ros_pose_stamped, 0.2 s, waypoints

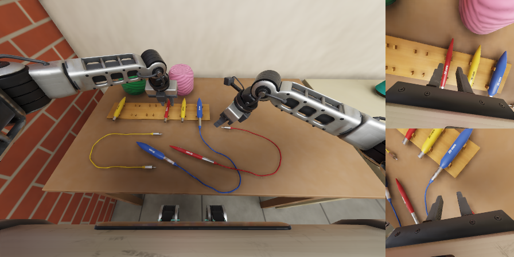R 434 -108 58, 18 38 -91, 78 -62 -11, 34. L 541 113 55, 26 -1 -96, -3 -100 0, 31. Base. Head 0 54. Camera 113 0 451, 59 0 -81, 0 -100 0
right_pose: {position: {x: 0.4337, y: -0.1080, z: 0.0582}, orientation: {x: -0.885, y: -0.414, z: -0.166, w: 0.138}}
right_gripper: {position: 0.0339}
left_pose: {position: {x: 0.5406, y: 0.1128, z: 0.0547}, orientation: {x: 0.991, y: -0.014, z: 0.133, w: 0.004}}
left_gripper: {position: 0.0313}
base: {forward: 0.0000, left: 0.0000, turn_left: 0.000}
head: {pan: 0.000, tilt: 0.944}

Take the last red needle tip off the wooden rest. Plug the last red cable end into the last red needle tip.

right_pose: {position: {x: 0.4351, y: -0.1208, z: 0.0558}, orientation: {x: -0.847, y: -0.487, z: -0.161, w: 0.139}}
left_pose: {position: {x: 0.5405, y: 0.1165, z: 0.0544}, orientation: {x: 0.991, y: -0.013, z: 0.133, w: 0.003}}
